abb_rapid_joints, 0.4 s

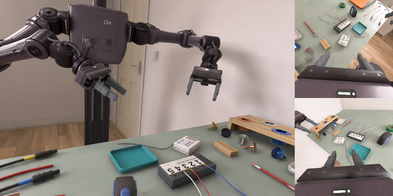R joints 39 37 -49 108 -42 -19 -109, 531 42 164, 44 74 -51, 80 -58 -16, 49. L joints 52 92 -62 105 -41 20 -108, 507 367 161, 48 -49 -73, -64 -76 9, 89. Torso joints 724. Camera 1039 -36 263, -93 32 -21, 31 95 8
T_ROB_R: MoveAbsJ [38.9,36.7,-49.3,108.3,-42.2,-19.5,-109.4], vmax, fine, tool0;
T_ROB_R: g_MoveTo 49.0;
T_ROB_L: MoveAbsJ [51.8,91.9,-62.3,105.1,-41.4,19.9,-108.1], vmax, fine, tool0;
T_ROB_L: g_MoveTo 89.0;
Set_torso [724.1];

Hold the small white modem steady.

T_ROB_R: MoveAbsJ [45.6,17.8,-58.3,94.4,-43.7,-38.9,-103.2], vmax, fine, tool0;
T_ROB_R: g_MoveTo 29.9;
T_ROB_L: MoveAbsJ [52.4,76.8,-63.0,91.5,-46.9,19.1,-123.0], vmax, fine, tool0;
T_ROB_L: g_MoveTo 82.0;
